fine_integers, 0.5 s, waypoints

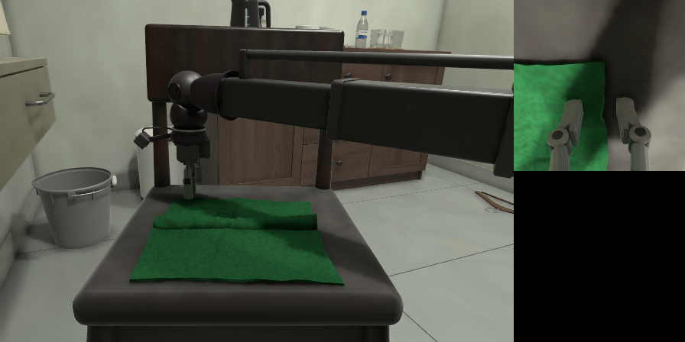R 767 406 491, -5 4 -100, 90 -43 -6, 28. Camera 135 590 755, 84 -44 -32, -46 -89 3
76730,40639,49116,-26071,-16479,352,2799

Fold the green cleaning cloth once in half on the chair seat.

76020,40522,50776,-28405,-17603,-5694,2800
